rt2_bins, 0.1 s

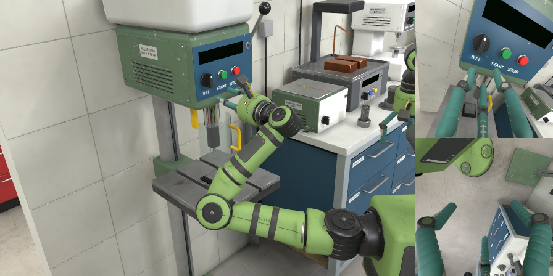R 287 0 251, 0 0 -100, 0 100 0, 102. L 380 473 366, 77 63 2, 40 -51 76, 39. Camera -647 438 727, 90 9 -43, 6 -100 -7

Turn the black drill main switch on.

0 128 128 128 128 128 128 0 132 135 135 123 124 132 159
